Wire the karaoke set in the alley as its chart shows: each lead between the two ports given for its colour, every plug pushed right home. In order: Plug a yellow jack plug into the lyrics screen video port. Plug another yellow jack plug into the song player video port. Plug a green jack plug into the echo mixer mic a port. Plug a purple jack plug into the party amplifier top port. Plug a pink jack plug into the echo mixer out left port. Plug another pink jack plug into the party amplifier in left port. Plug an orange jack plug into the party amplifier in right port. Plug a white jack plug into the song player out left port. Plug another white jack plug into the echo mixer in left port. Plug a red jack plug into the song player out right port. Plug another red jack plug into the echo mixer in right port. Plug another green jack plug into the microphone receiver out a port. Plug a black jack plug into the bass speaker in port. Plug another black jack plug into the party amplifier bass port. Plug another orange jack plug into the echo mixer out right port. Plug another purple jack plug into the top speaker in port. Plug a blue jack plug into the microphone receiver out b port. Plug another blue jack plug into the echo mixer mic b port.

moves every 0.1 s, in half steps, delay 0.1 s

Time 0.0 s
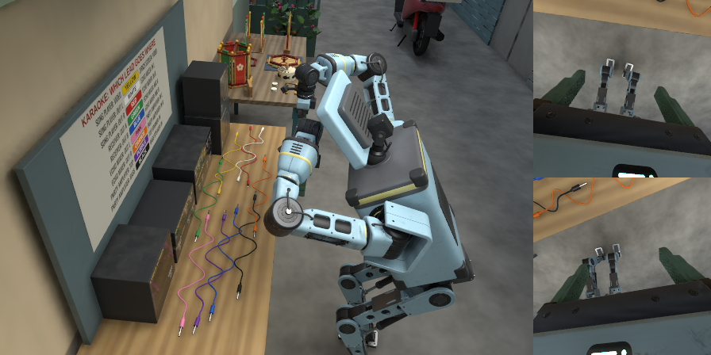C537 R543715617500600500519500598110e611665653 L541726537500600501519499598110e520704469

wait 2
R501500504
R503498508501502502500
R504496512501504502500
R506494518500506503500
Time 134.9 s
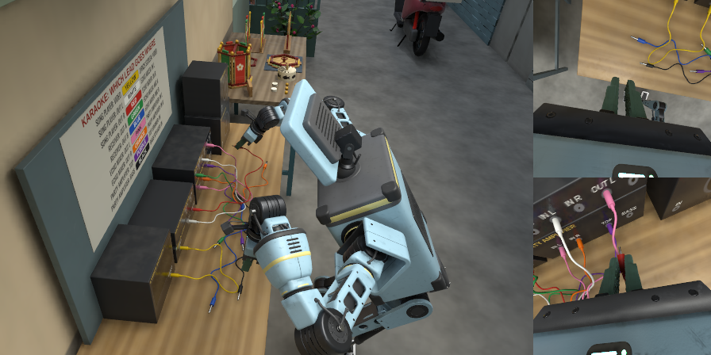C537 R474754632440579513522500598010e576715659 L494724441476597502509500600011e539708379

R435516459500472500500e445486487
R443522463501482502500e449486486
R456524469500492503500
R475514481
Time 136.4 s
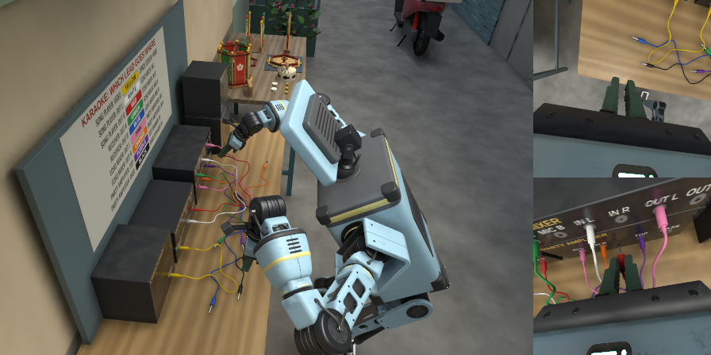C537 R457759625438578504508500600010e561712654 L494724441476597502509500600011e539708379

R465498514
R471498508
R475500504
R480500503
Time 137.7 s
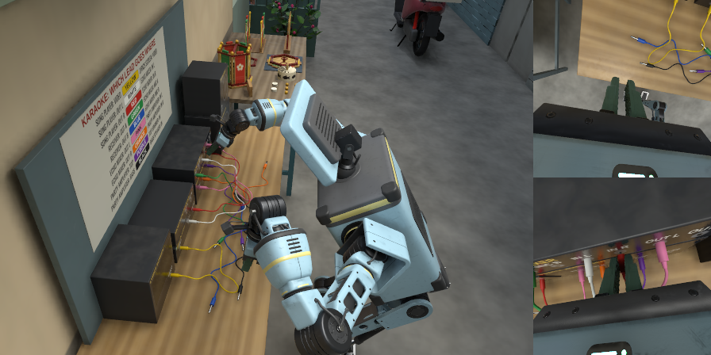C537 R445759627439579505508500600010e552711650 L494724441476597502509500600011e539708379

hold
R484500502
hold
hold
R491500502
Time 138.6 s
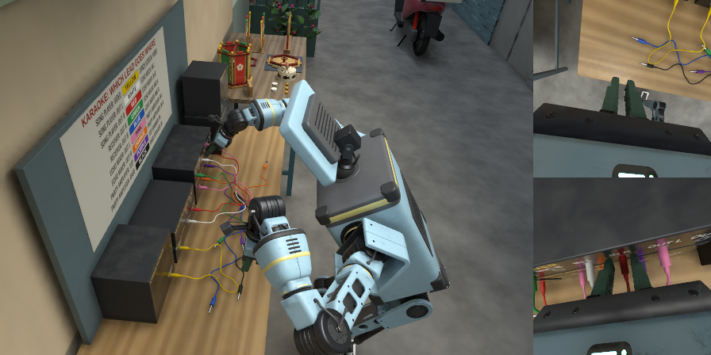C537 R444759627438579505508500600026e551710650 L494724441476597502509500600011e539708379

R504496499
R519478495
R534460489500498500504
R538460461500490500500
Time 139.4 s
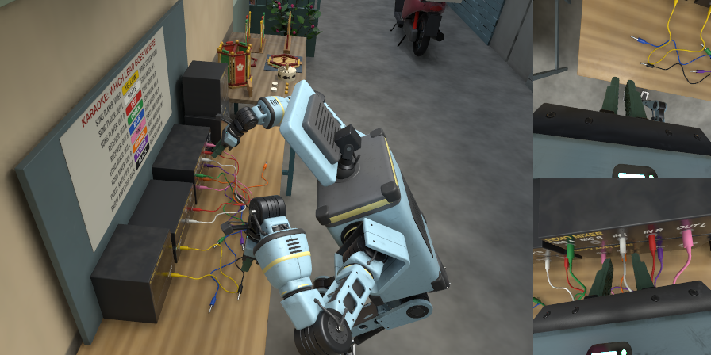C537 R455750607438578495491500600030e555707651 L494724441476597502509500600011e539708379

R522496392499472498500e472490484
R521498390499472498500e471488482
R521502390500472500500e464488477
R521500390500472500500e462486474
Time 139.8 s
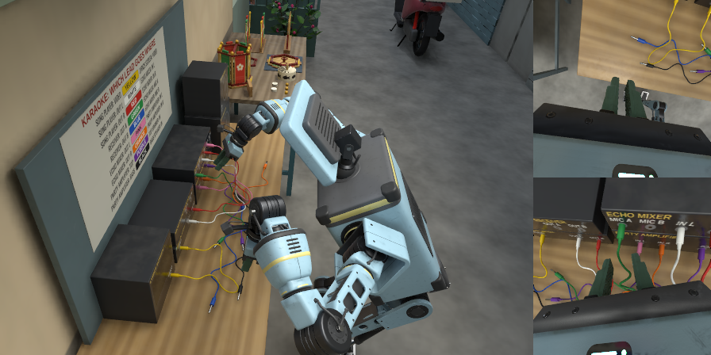C537 R460749583441579482470500595030e548704647 L494724441476597502509500600011e539708379

R522500392500472500500e460488471
R522508394500472500500e460492471
R520518398499472498500e457496467
R517534408499474498500e456504466
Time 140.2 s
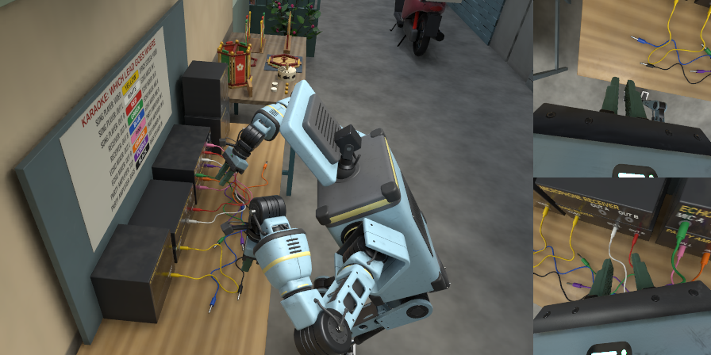C537 R465751560447579470451500587030e539702639 L494724441476597502509500600011e539708379

R516552417500476500500e457512467
R516568422500476500500
R514576426498476501500
R513580429498476501500
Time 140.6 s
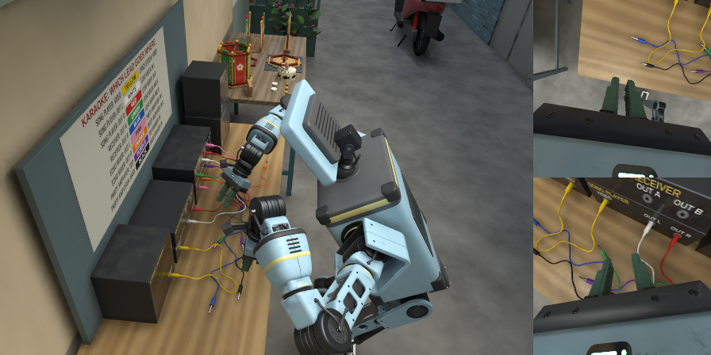C537 R468765542453579460435500576030e529707632 L494724441476597502509500600011e539708379

R515574435500478500500e459538463
R509546460500486500500e476518476
R503514488
hold
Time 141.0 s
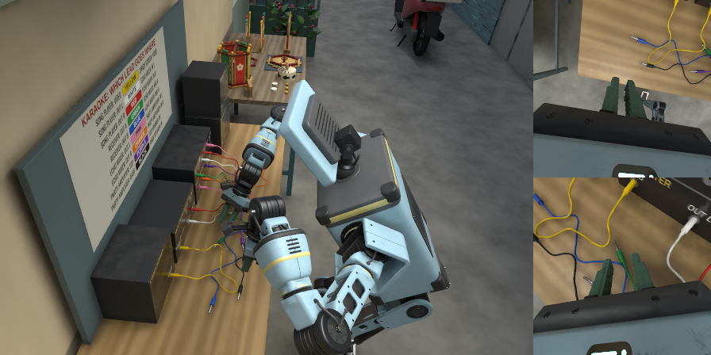C537 R471776533458579455427500569030e523712626 L494724441476597502509500600011e539708379

hold
hold
hold
R493518491500516500508
R485536481502530499500
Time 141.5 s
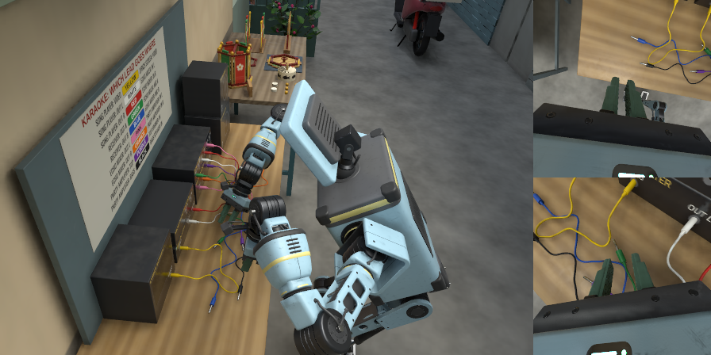C537 R470776533457579456429500570031e522713625 L494724441476597502509500600011e539708379

R484542477502536499500
R484540479500534500500
R489536486498524501500
R495534491500512503500
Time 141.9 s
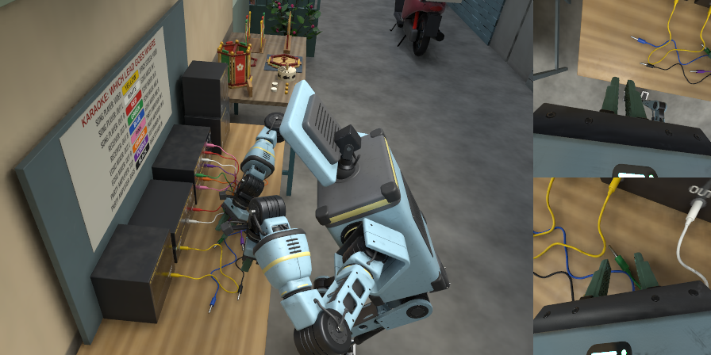C537 R467785528448579468448500586038e516721617 L494724441476597502509500600011e539708379

R498532497501504502500
R499528498e495510491
R500516500e499502498
R500506500
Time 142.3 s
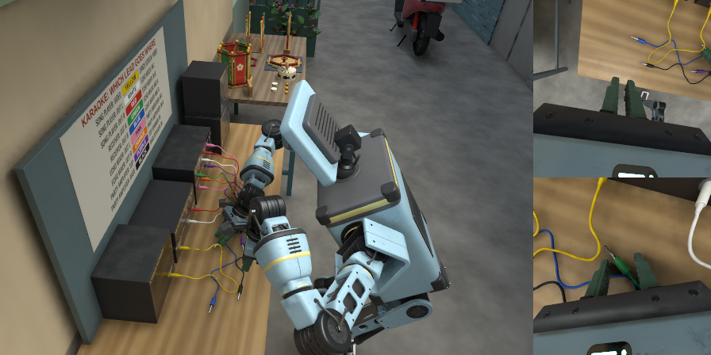C537 R467791527446579470451500587038e516724615 L494724442476597502509500600011e539708379

R500506500500500497462
hold
hold
R504506495500498500500
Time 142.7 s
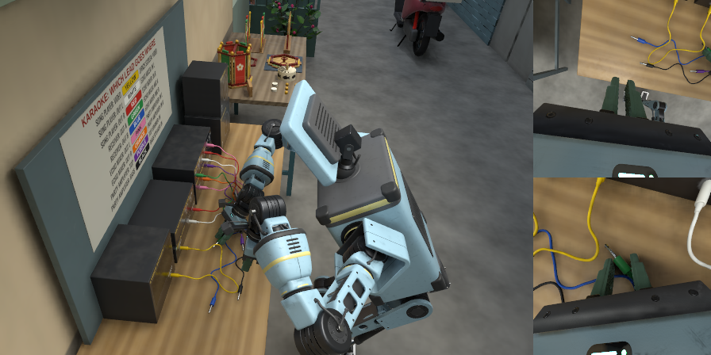C537 R466791528446579470451500587019e516724615 L494724442476597502509500600011e539708379

hold
R502506499
hold
hold
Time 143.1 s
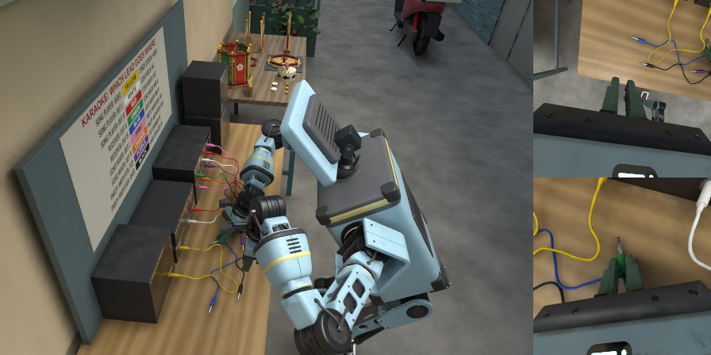C537 R467791527446579470451500587013e516724615 L494724441476597502509500600011e539708379

R516492508
R528474514
R517450512500504500500
R502440509500510500500
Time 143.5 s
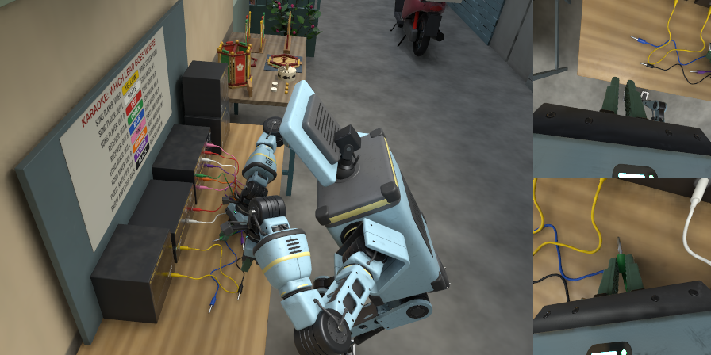C537 R470785529446579470452500588013e517721618 L494724441476597502509500600011e539708379

R489450509500520500500e497468490
R480464513500530500500e491474479
R475470514500536500500
R477472516500538500500
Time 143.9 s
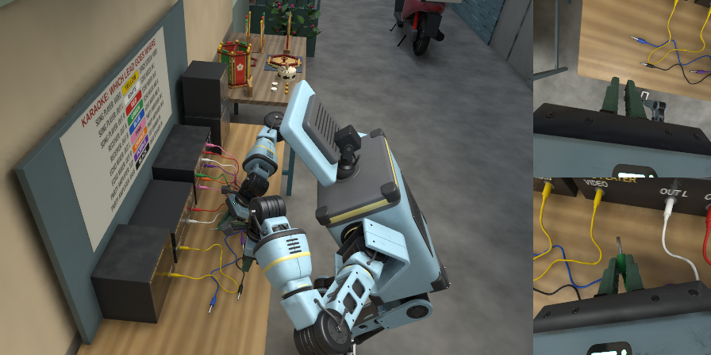C537 R467776532441579482471500596013e516715615 L494725441476597502509500600011e539708379

R478472514500536500500
R478472514500536500500
R477474516500538500500
R473476514500534500500e490480470
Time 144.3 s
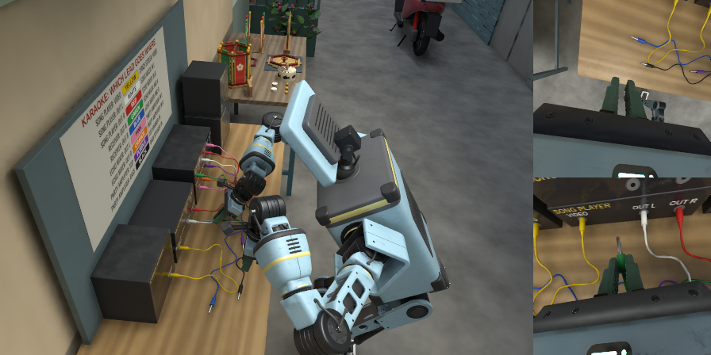C537 R461770535438579499499500600013e514713610 L494724441476597502509500600011e539708379

R462486509502520499500e492488476
R455494507e495500486
R471498505
hold
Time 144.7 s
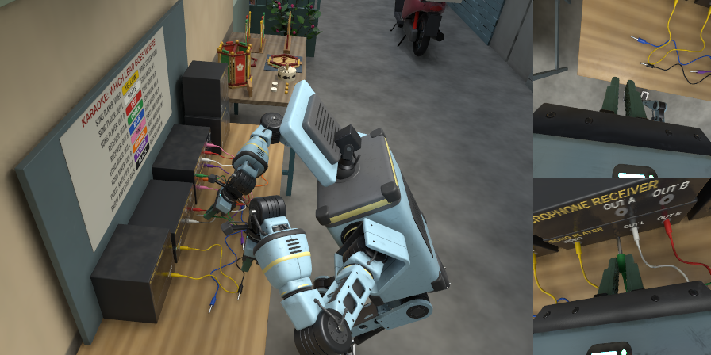C537 R454768537439579505508500600013e513711606 L494724441476597502509500600011e539708379

R500500500
hold
hold
hold
R484500512500500503500
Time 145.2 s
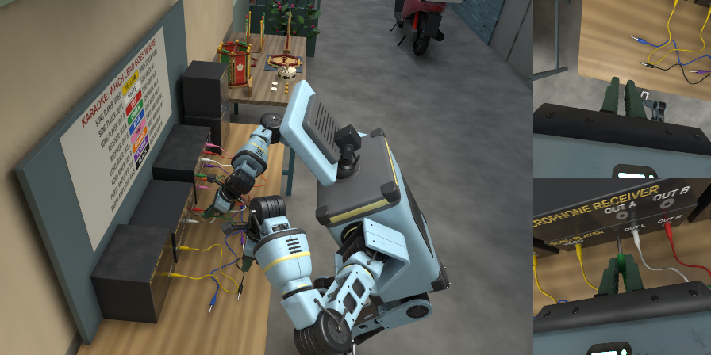C537 R454768537439579505508500600013e513712606 L494724441476597502509500600011e539708379

R470500523
R467502520
R471500512
R475500504
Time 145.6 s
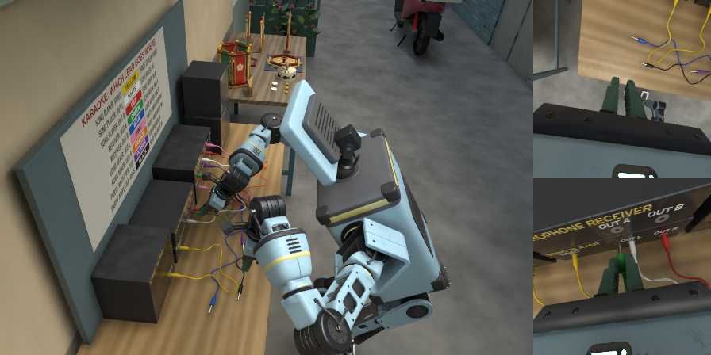C537 R447768541438578505508500600013e513713608 L494724441476597502509500600011e539708379

R478500502
R487500503
hold
R498500501
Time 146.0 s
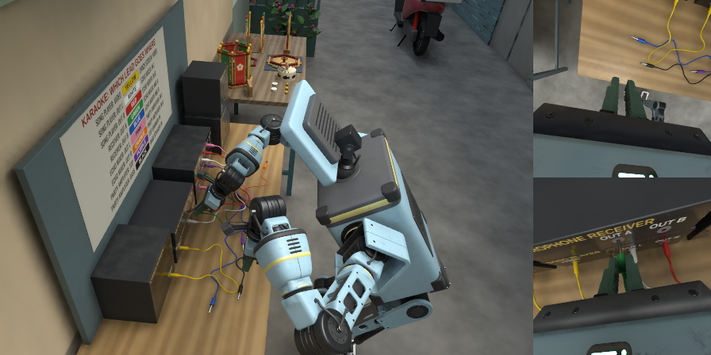C537 R444768541438578505508500600013e513713607 L494724441476597502509500600011e539708379

R500500500
R498500501
R488500501e499494496
R478500502
R474500502
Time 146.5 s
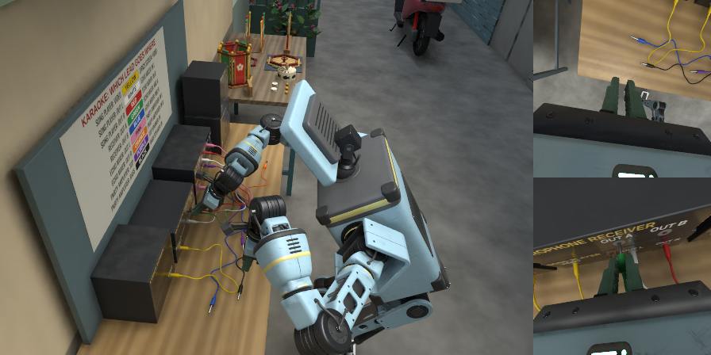C537 R442768541438578505508500600013e512713606 L494724441476597502509500600011e539708379

R472500504
R470500503
R467502503
R474502502
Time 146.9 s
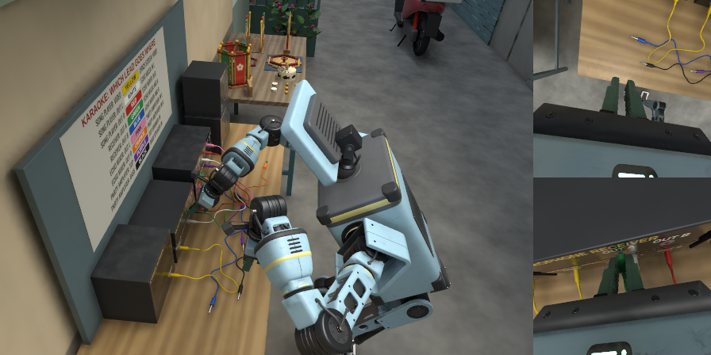C537 R438768541439579505508500600013e512714604 L494724441476597502509500600011e539708379

hold
hold
hold
R490500500
R497498500499500506514
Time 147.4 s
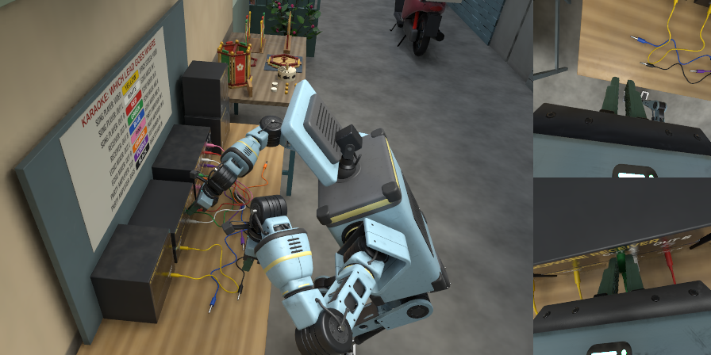C537 R438768541439579505508500600013e511714604 L494724441476597502509500600011e539708379

R500498500
R502500499
R502500499500500500500
R504496499
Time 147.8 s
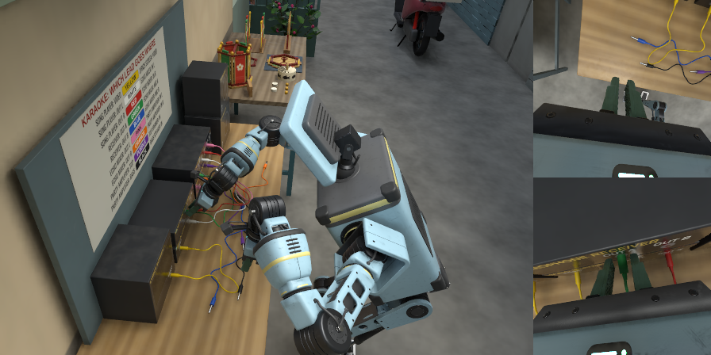C537 R438768541438578505508500600027e512714604 L494724441476597502509500600011e539708379

R519480498
R536462500500500500503e508470514
R552458508499508496500e512466516
R562468518499516488500e513468517
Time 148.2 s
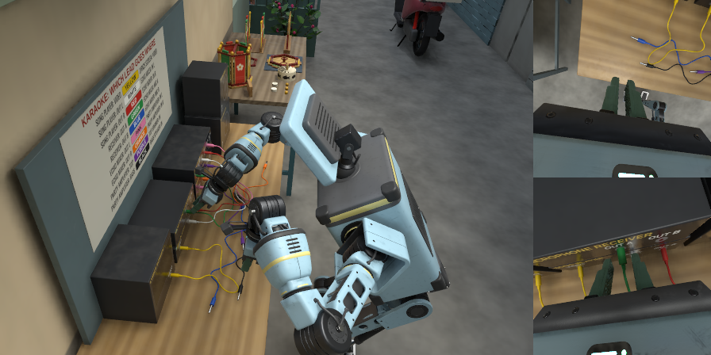C537 R445761542439579506511500599030e513709607 L494724441476597502509500600011e539708379

R569480527497522482500
R574484534495526481500
R579494537497528480500
R579498537494528479500
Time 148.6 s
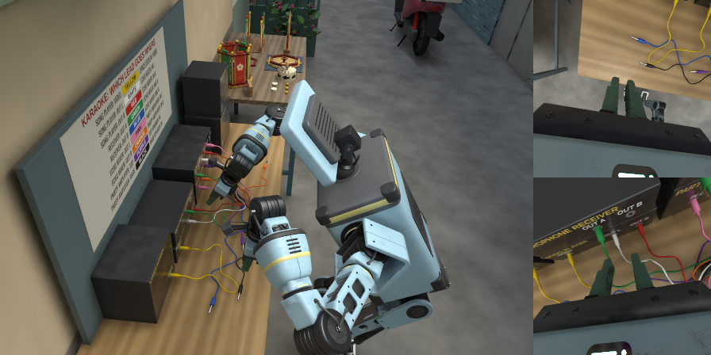C537 R461757549451586514529500596030e517705613 L494724441476597502509500600011e539708379

R579500537493528481500e519494531
R579502537493530481500e521492534
R581508536493530481500e521498534
R578514536491528482500
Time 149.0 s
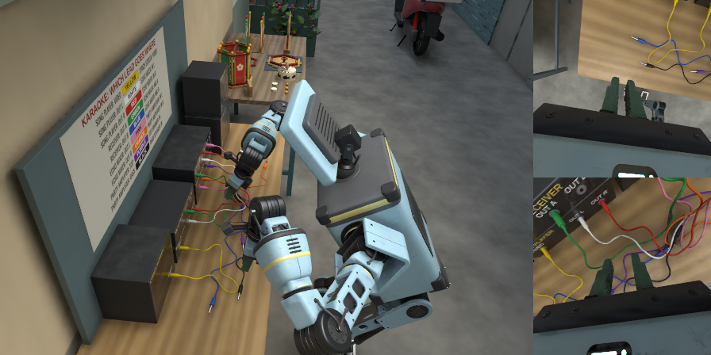C537 R479758557467593518549500587030e521704621 L494724441476597502509500600011e539708379

R575530535488528481500
R571546533488530481500
R570560532488530481500
R565560528488526484500
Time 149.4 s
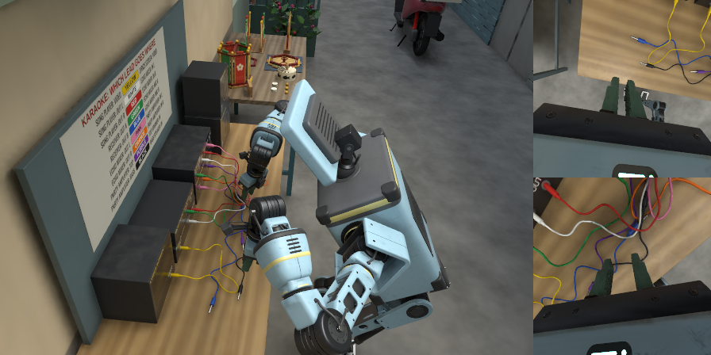C537 R493765564481597516564500576030e526708628 L494724441476597502509500600011e539708379

R539538518493516491500
R512512506
R502502499
hold
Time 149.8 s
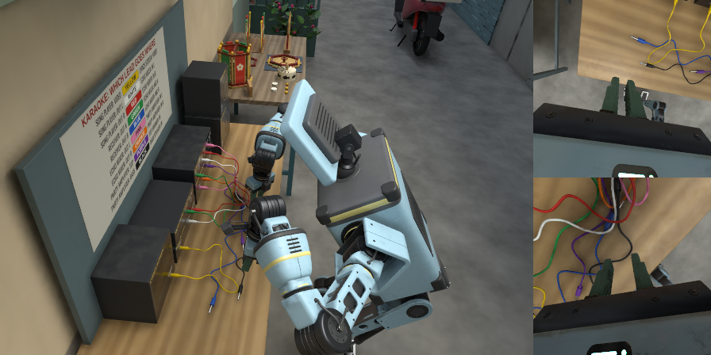C537 R500772567488598513572500570030e530714634 L494724441476597502509500600011e539708379

R500504503500498500492
R496530518500486500500e513508513
R493556531500474500500
R494562532498472501500
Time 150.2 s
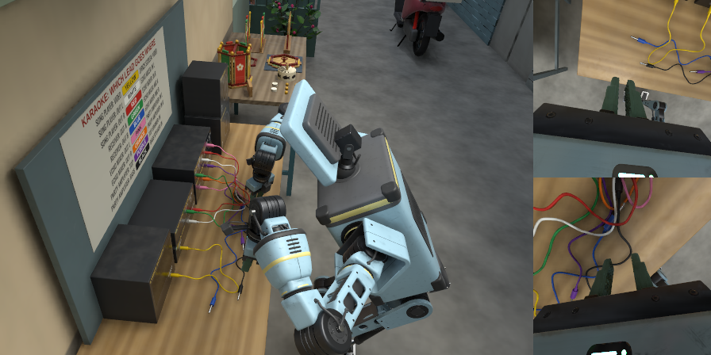C537 R499778570487599511564499577030e532716637 L494724441476597502509500600011e539708379

R497556525498476501500
R498544514500486500500
R498536507
R500530503
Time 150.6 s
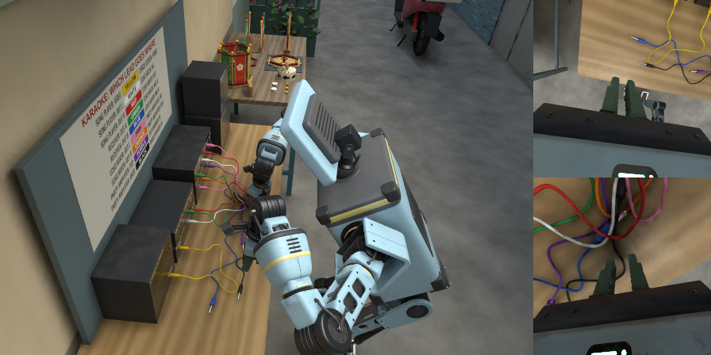C537 R499789574486599509555500584022e535722640 L494724441476597502509500600011e539708379

R500526503
R500516500
hold
R500504500500500500478
hold
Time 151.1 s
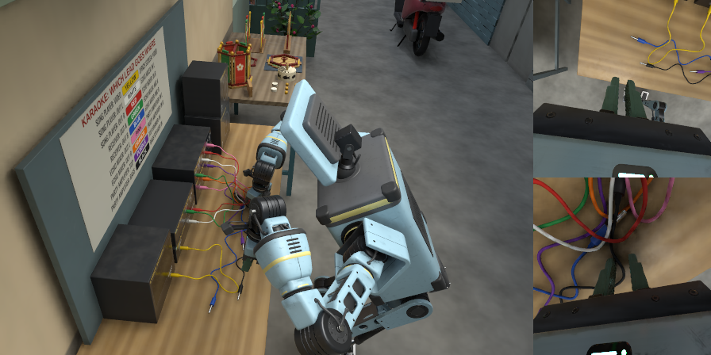C537 R499792574486599510555500583022e535724640 L494724441476597502509500600011e539708379

hold
hold
R498504497
hold
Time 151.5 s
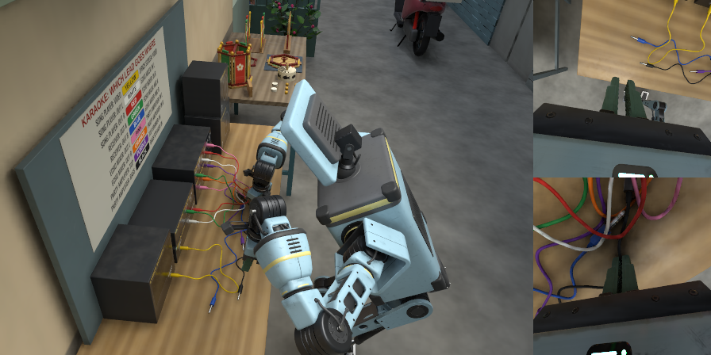C537 R499792575486599510555499583003e535724640 L494724441476597502509500600011e539708379

hold
hold
R513500480498504501500
R529498462498508501500e478496479
R539496455500514500500
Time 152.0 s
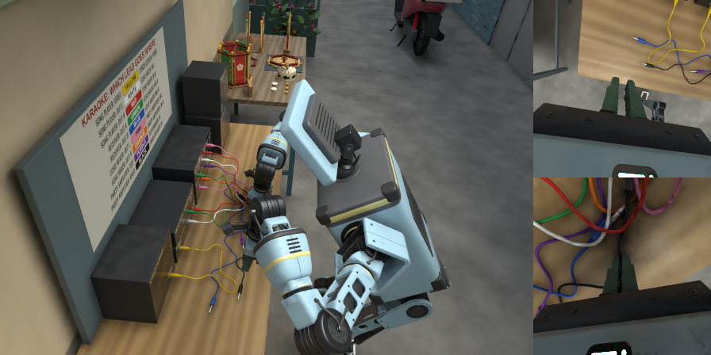C537 R502792571485598510558500582003e533724638 L494724441476597502509500600011e539708379

R538496458499520498500
R537498459499524498500
R537498459499524498500
R535500460500524500500
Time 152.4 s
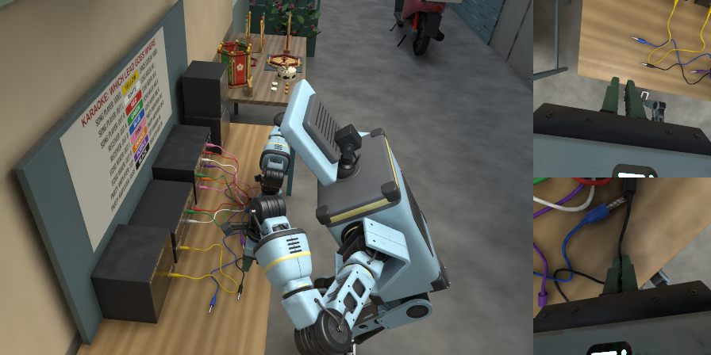C537 R510791562488599512571500571003e526725631 L494724441476597502509500600011e539708379

R533500462500524500500
R533500464500514500500
R528502471500504500523e478502469
R515504483e487498480
